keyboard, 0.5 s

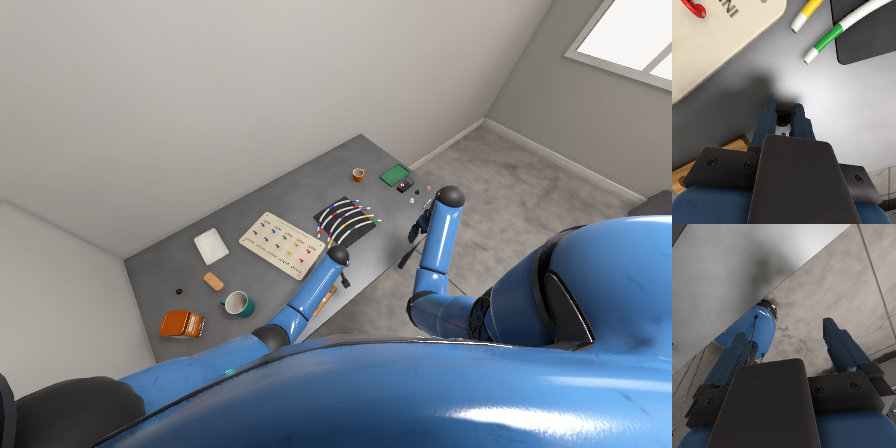R 328 728 408, 0 100 0, 98 0 21, 94. L -7 886 356, -6 97 25, 97 0 23, 21. Base. Camera 907, 0 84 54, 100 0 0

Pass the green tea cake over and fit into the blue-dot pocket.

R> a11 f2 s2 i2 j3 x40 L> r21 x6
